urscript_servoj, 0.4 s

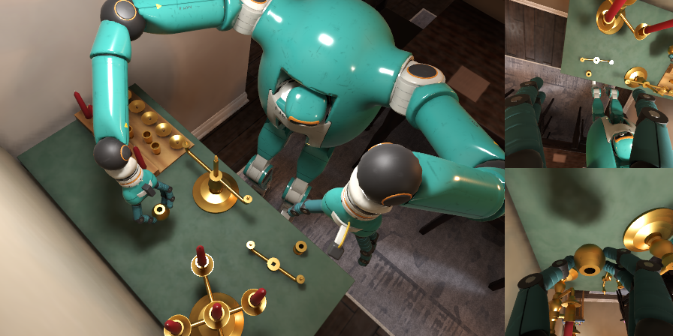R joints 108 59 -108 80 -49 53 24, 561 -170 152, 0 36 -93, -100 -2 -1, 38, tips 0 -28 145, 12 28 146, -12 27 146. L joints 114 62 -59 84 -74 115 -37, 489 208 441, 0 0 -100, 0 -100 0, 126, tips 0 75 145, 12 -74 147, -12 -74 147. Torso joints 457. Base. Camera 746 138 1014, -44 -17 -88, -52 85 10
servoj([1.8807, 1.0215, -1.8844, 1.3938, -0.8608, 0.9334, 0.4268]) # right
rq_move(178) # right
set_thumb([0.000, -0.028, 0.145]) # right
set_index([0.012, 0.028, 0.146]) # right
set_middle([-0.012, 0.027, 0.146]) # right
servoj([1.9820, 1.0906, -1.0361, 1.4655, -1.2830, 2.0068, -0.6478]) # left
rq_move(0) # left
set_thumb([0.000, 0.075, 0.145]) # left
set_index([0.012, -0.074, 0.147]) # left
set_middle([-0.012, -0.074, 0.147]) # left
set_torso([0.457])
set_base([0.000, 0.000, 0.0000])

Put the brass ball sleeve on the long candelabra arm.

servoj([2.0199, 1.1413, -1.8518, 1.6697, -0.8850, 1.0243, 0.4403]) # right
rq_move(207) # right
set_thumb([0.000, -0.012, 0.141]) # right
set_index([0.012, 0.016, 0.143]) # right
set_middle([-0.012, 0.014, 0.143]) # right
servoj([1.9822, 1.0914, -1.0358, 1.4669, -1.2831, 2.0067, -0.6472]) # left
set_base([0.000, 0.000, 0.0003])
